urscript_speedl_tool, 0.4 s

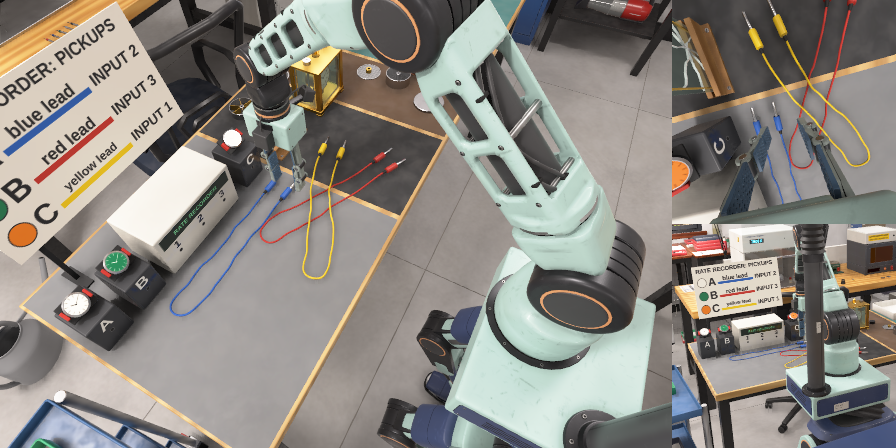R -123 673 571, 1 100 0, 87 -1 -49, 48. Base. Camera 745, -2 83 55, 100 3 0

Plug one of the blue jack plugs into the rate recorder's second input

speedl(in_tool([-0.009, -0.027, 0.046, 0.00, 0.00, 0.02]), a=5)
rq_move(165)
set_base([0.000, 0.000, 0.000])
